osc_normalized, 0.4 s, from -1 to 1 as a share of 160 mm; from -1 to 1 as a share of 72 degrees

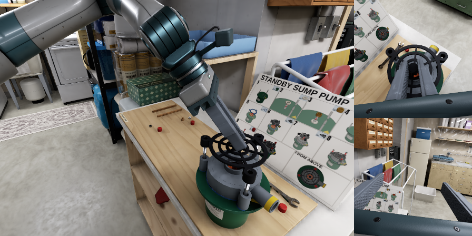R 520 -382 536, 98 19 -7, 18 -98 -3, 128. L 576 -82 248, 42 -43 -80, -70 -71 1, 20. Base. Camera 298 -293 491, 44 74 -50, 86 -52 -1

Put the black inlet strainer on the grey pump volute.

[0.000, 0.000, 0.000, 0.000, 0.000, 0.000, -1.00, -0.001, 0.000, -0.058, 0.000, 0.000, 0.000, 1.00, 0.000, 0.000, 0.000]
